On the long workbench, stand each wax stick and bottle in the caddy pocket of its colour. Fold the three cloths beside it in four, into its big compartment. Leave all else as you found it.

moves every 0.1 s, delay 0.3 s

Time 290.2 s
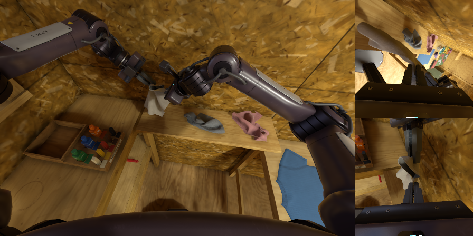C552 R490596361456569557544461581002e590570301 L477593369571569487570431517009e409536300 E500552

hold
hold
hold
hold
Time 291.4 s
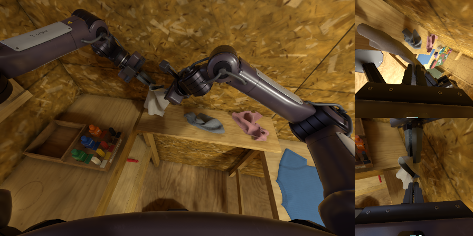C552 R490596361456569557544461581002e590570301 L477593369571569487570431517009e409536300 E500552

L501500498500500500540
L501500498500500500540
L501499498500500500540
L501499498500500500540
L501499498500500501540
L501499498500500501528
hold
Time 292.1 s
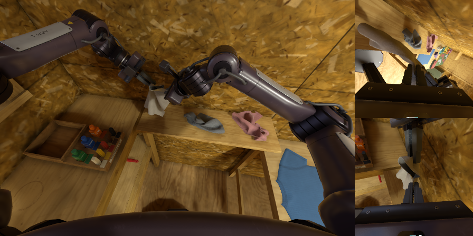C552 R490596361456569557544461581002e590570301 L477593369571569487570431517009e409536300 E500552

L501500497
L499499498501500500521
L496497498
R500498499500499499500 L491493499
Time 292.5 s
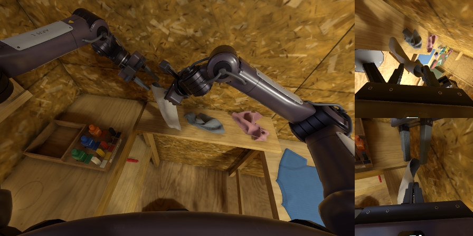C552 R490596361456569557544461581002e589570301 L477593369571570487571431517049e409535300 E500552

R501498499500499498500 L485490500
R501498499501498498500 L480487501502501499500
R501498499501498497500 L478486500504502499500
R502497499500498496500 L480489498507503500500
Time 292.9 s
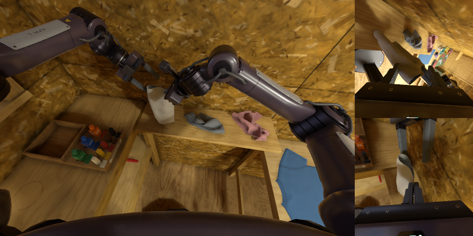C552 R490596361456569557544461581002e589570301 L474592369571570488571431517070e408534300 E500552

R501496498500497496500 L485494496511504499500
R501496498501496495500e496490504 L490498494514505499500
R501495499501496494500e497486505 L494502492516505499500
R501495500500495494500e497484505 L498503492517505498500
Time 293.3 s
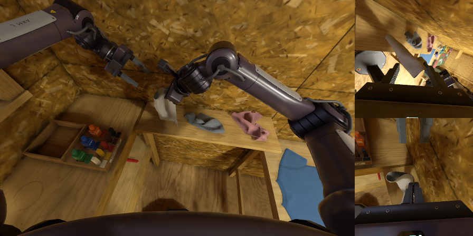C552 R491595361457571556540459582002e588568302 L465587370571570490570430510070e406531297 E500552

R502495500500495493500e498481505 L499504492517506498500
R503495500501495493500e496475504 L499504492517506499500
R503494500501494492500e497475505 L500504492517506499500
R503493499501493491500e494475504 L500504492517506498500e485507483
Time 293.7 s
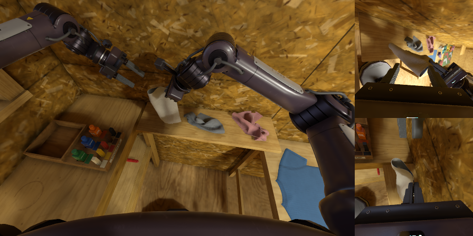C552 R491594362460574554530455584002e587563304 L462587368572569501569428488070e395534289 E500552

R503493499501493490500e492474504 L499503491517506498500e486507483
R502492500501493490500e491473503 L499502491517505498500e486509483
R502493500501492490500e489473502 L499504491517505498500
R503493501501493491500e489475501 L499503492517506499500
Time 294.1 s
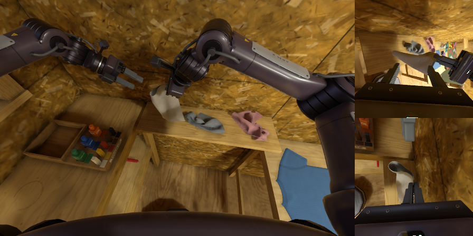C552 R492591362464578552516451586002e586551305 L461589365575566512565433463070e386537281 E500552

R503493500501494491500e491476499 L500504492517506499500
R503494500501494492500e489477499 L500504492517506498500
R503494500501494492500e490478498 L499503491517506498500
R502494500501494493500e490481498 L499502491517506498500
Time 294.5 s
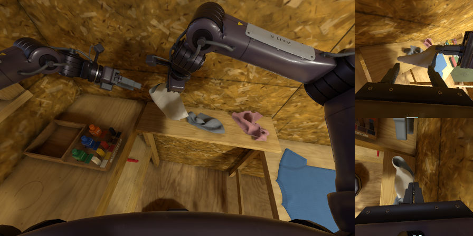C552 R492588363471582549499449586002e582539306 L460591362578559522559445441070e380541272 E500552

R502495499501495494500e490485498 L500503491518506499500
R503496499501496494500e491489499 L500503491518506499500
R503495500501496495500 L500503491517506498500
R502496500500497496500 L500502491516505498500
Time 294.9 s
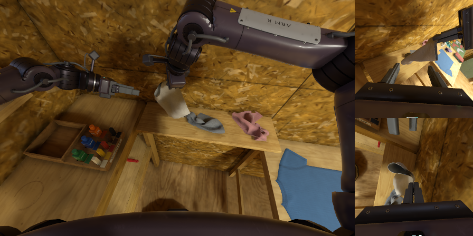C552 R493586364477585548485448584002e578529305 L459593359582550529551461423070e376545265 E500552

R502498499500498496500e492493499 L499502491515505499500
R502497499501498497500 L499502493514505499500
R501497499501498498500e496491497 L500502493511504499500
R502498499500498498500e495492498 L501500494508503499500
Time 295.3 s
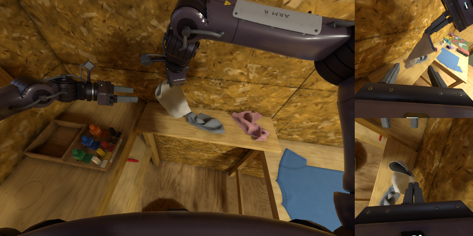C552 R493585364481586547476449583002e575526305 L459595356585540534543483412070e374548259 E500552

Re496497500 L501500496505502499500
hold
L501499499501500500500
hold
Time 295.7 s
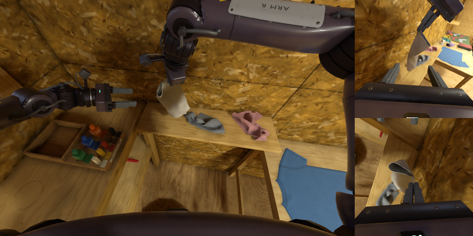C552 R494584365483586547471450582002e574521303 L458595353588532535537498407070e373550256 E500552

hold
hold
hold
R501499498
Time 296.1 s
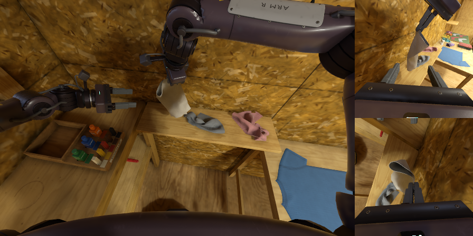C552 R494584365483587547471450582002e574521303 L458596353588531535537500407070e373550256 E500552

R502499498 L502499499
hold
R502499498
L501499499
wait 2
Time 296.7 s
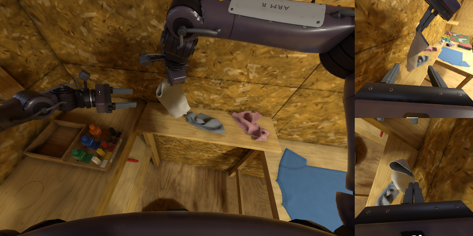C552 R494584365483587547471450582002e574521303 L458596353588531535537500407070e373550256 E500552

hold
R501500499499502500500
R501501499497504500500
R501501499496505500500e488495500
R500502499495506500500e485490498
R500502499493508500500e482490498
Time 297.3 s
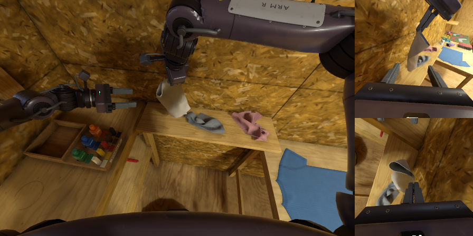C552 R494584365484587547472450582002e573521303 L458596353588531535537500407070e373550256 E500552

R500502499492511500500e478492499
R500503500491512501500e475493499
R500504500489513501500e472493498
R500503500489514501500e469493497
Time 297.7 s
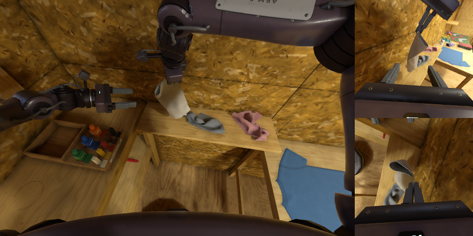C552 R493585365488591540481458589002e568518303 L458596353588531535537500407070e373550256 E500552

R500503500490514500500e469496497
R500503500490512500500e470500497
R500502499492510501500
R500501499493509501500e476503498
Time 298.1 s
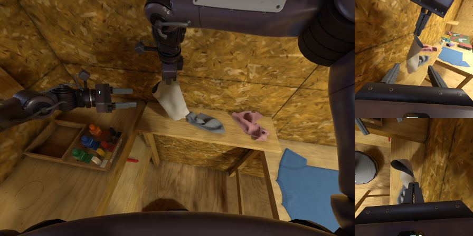C552 R493587365494596527500473596002e557514301 L458596353588531535537500407070e373550256 E500552

R501502498494508500500
R501501498496506500500
R501501498497504500500e486503498
R501500498498502500500
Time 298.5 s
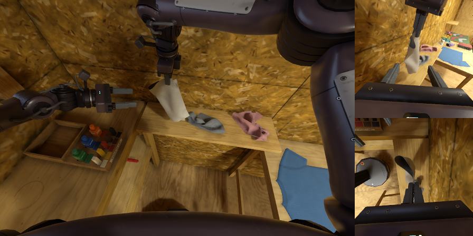C552 R492588366497599515516486598002e547513300 L458596353588531535537500407070e373550256 E500552

hold
R502500498
hold
hold
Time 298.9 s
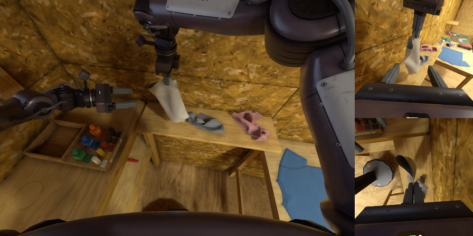C552 R492589366498599510523491597002e542514299 L458596353588531535537500407070e373550256 E500552

hold
hold
hold
R502500497
hold
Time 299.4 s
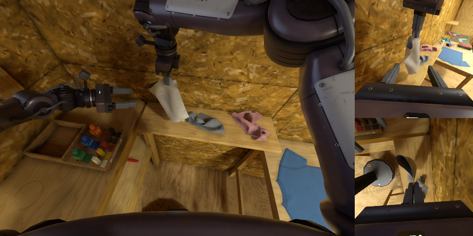C552 R492589366498599510523491597002e542514300 L458596353588531535537500407070e373550256 E500552

hold
hold
hold
hold
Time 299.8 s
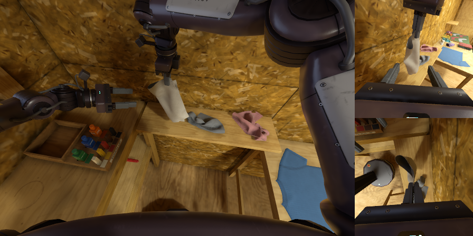C552 R492589366498599510523491597002e542514300 L458596353588531535537500407070e373550256 E500552

hold
L502498499500500501480
L504498500501500503500
L506496502502500505500
L507495503502500507500
L509494504502500509500
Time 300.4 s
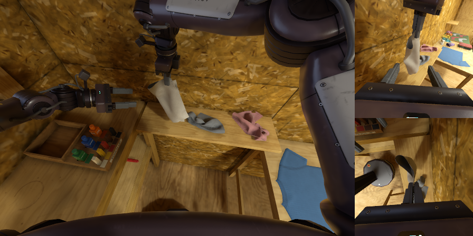C552 R492589366498599510523491597002e542514300 L459596353588532535537500407070e373550256 E500552

L511493505502500511500
L513493506503500513500
L514492507504500514500
L513492507504500515500
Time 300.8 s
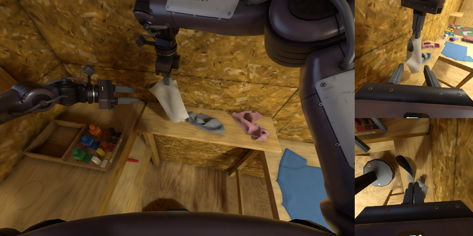C552 R492589366498599510523491597002e542514300 L461594355585539536536507407050e374548258 E500552

L512492507503500514500
L513494507503500512500
L514497508502500511500e513484522
L514504508501500507500e513489521
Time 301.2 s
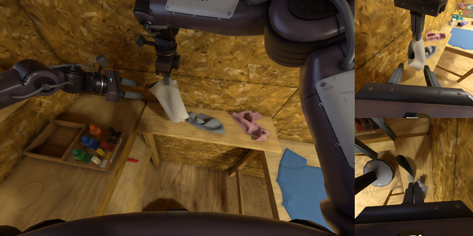C552 R492589366498599510523491597002e542514300 L467590359573556539533520408050e377542267 E500552

L514508508501500503500e511497518
L512510505e510500515
L510508504
L507505502
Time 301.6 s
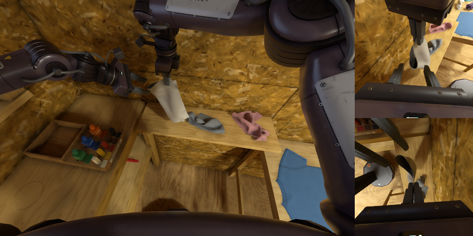C552 R492589366498599510523491597002e542514300 L472590363566564540530527408050e381538274 E500552

L505502500
L503500499
hold
hold
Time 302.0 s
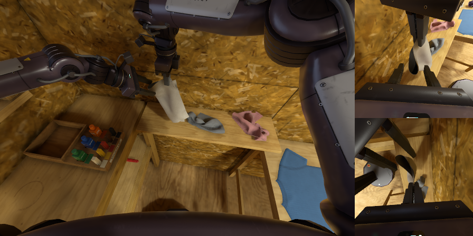C552 R491589366498599510523491597002e542514299 L476594365565564540530527408050e384538278 E500552

hold
hold
L501499499500500501460
L501499498500500501460
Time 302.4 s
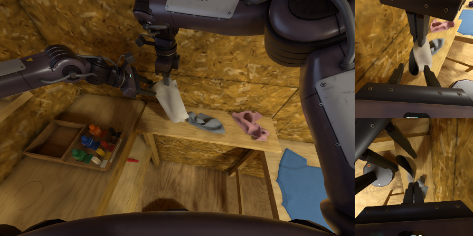C552 R492589366498599510523491597002e542514299 L476595366565564540530527408050e384538278 E500552

L502499498500500500460
hold
L501499499500500500460
L501499499501500500470
hold
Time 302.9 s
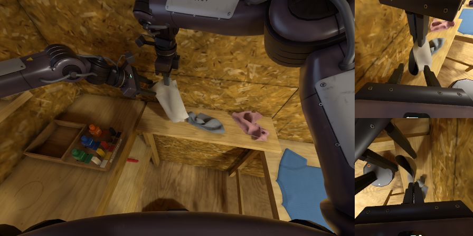C552 R491589366498599510523491597002e542514299 L476595365565565540529527408044e384538278 E500552

L501499498500500500500
hold
hold
hold
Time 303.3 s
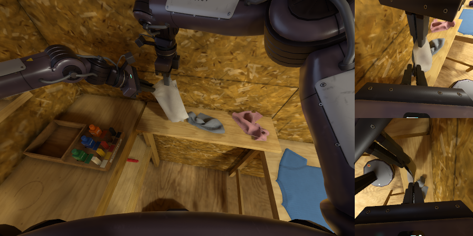C552 R491589366498599510523491597002e542514299 L476594366565564540529528409002e384538278 E500552

hold
hold
hold
hold
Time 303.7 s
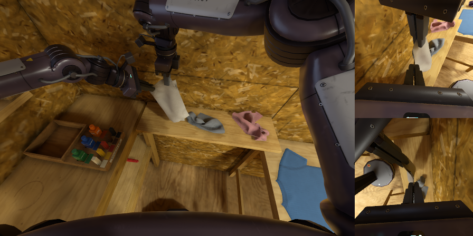C552 R491589366498599510523491597002e542514299 L476594366565564540530527408002e384538278 E500552

hold
hold
hold
hold
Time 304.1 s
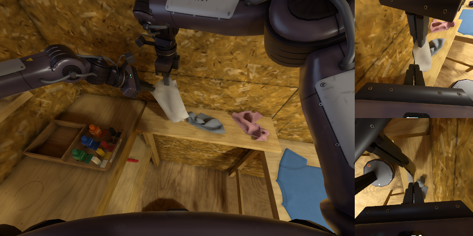C552 R491589366498599510523491597002e542514299 L476594366565564540530527408002e384538278 E500552

hold
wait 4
R503500497501500501500 L501499498500501501500
R503500495503500502500 L501498496501502503500
R503500493505499503500 L502497494502505505500
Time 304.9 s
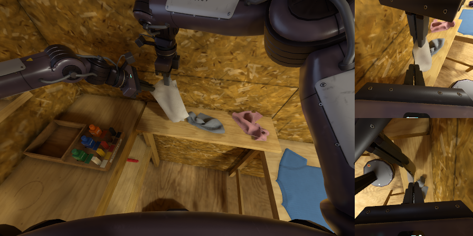C552 R491589366498599510523491597002e542514299 L476594366565564540530527408002e384538278 E500552

R504501490507497504500 L503495491502507506500
R504501487509496506500 L502494489503508508500
R503501486511496508500 L502494488504510510500
R503501486511496508500e537499497 L502493489504510510500
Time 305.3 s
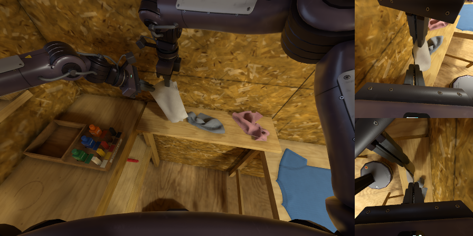C552 R492589364495599516522486597002e549512300 L476594364564567538523530408002e385537278 E500552

R502501485511496507500 L501493489504510509500
R502501485511496507500 L501495488504510509500
R502502485511496507500 L500496487504509509500
R502504484511497505500 L501498486505508507500
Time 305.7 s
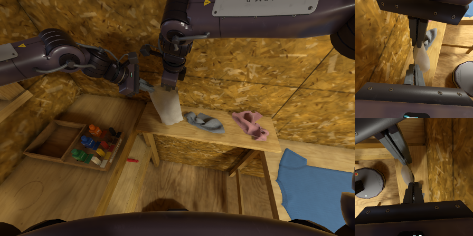C552 R493590359483593531518472594002e566511299 L476591360559573533505538408002e386533279 E500552

R502505482511498503500 L502501484506506505500
R502507480510498501500 L501504482508504503500e493501490
R502508479510499500500 L500507480509502501500e489505486
R501510479510500499500 L500509479509501500500
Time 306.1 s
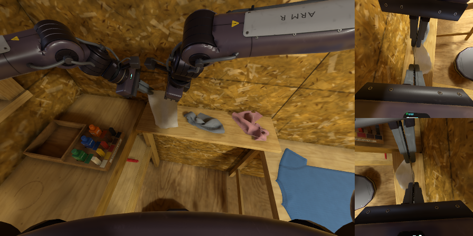C552 R493592352473585545516458589002e579512297 L476590354555578531488544411002e386530278 E500552

R501512481509500498500 L500512480509500499500
R501515483508500498500e489500504 L500514483508500498500
R502517487507500499500e488502505 L501515486507500498500
R502518491505500499500e488505507 L501518490505500499500
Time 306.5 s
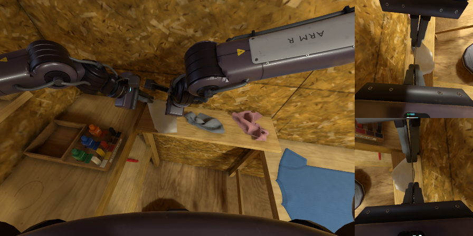C551 R493596344472577557515444582002e581512296 L477594346554574540485555418002e382532273 E500552

R502520493504500499500 L501520493504500500500
R502520496503500499500 L501519497504500500500
R502518500503500499500 L501518500503500499500
R503515505 L501515505502500499500
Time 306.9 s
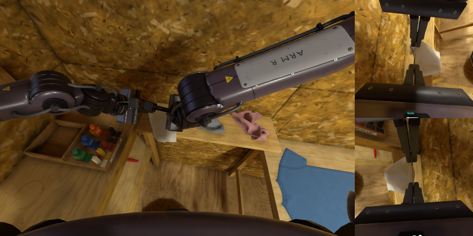C551 R493604339473572564514437576002e576513299 L477602341556569546486563424002e378538267 E500552

R503512509502500500500 L502512509502500500500
R504508513 L503508513
R505506516e503504501 L504505516
R505506518 L504506517501500500500
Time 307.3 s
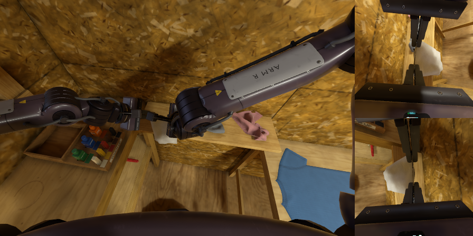C551 R493611341474569567513434574002e572518302 L477610343557566549487566426002e377542267 E500552

R504507517501500500500 L503507517e509498516
R504509516 L502509516501500500500e510499516
R504511515502500500500 L502511515502500500500e510502515
R504513515502500499500 L503512514503500500500
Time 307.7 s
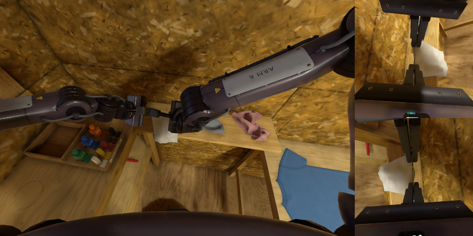C552 R494615348474569568513433573002e573520303 L478613350557566550487567427002e380542273 E500552

R504512514502500499500 L503512514
R504511512502500500500e501515506 L502511512502499499500
R503509510502500500500e506517505 L502509509
R503506506e503514504 L502506506501500500500
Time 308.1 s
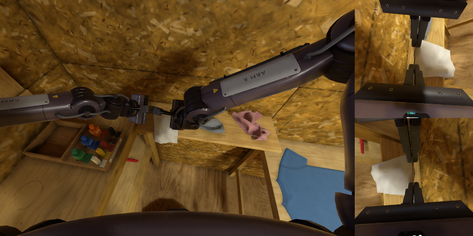C552 R495620355474567569512431572002e573524304 L479618357557564551486569429002e384542279 E500552

R503503503501501500500 L502503503
R502500501 L501500500501500500500
L500499499
hold
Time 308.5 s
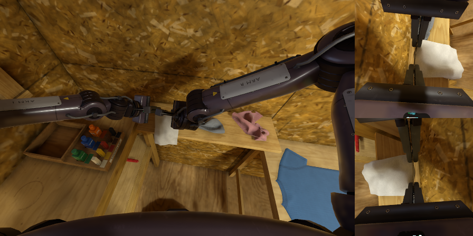C552 R496625359474566571512430570002e575530306 L480623361557563552487570430002e386545282 E500552

hold
hold
hold
hold
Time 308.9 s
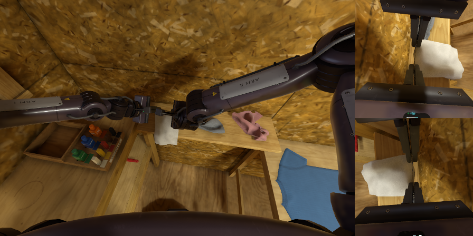C552 R496625360475566571513429570002e575530306 L480623362557563553487570430002e386545283 E500552

R502499500 L501499500
R502499502 L501499502
R502500507 L502499506
R503501511499500500500e505508501 L503499511499500501500
R504501514e509513501 L503500515
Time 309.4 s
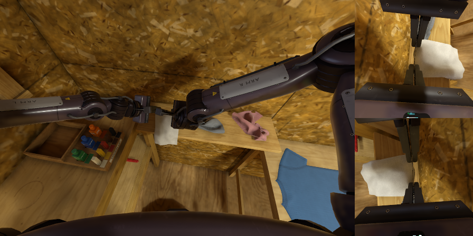C552 R496625360475566571513429570002e575530306 L480623362557563553487570430002e387545283 E500552

R505500517499500501500 L504501517499500500500
R505501519498500501500 L504501518498500500500
R504500519 L503500518
R504500518499500500500 L503500519499500501500
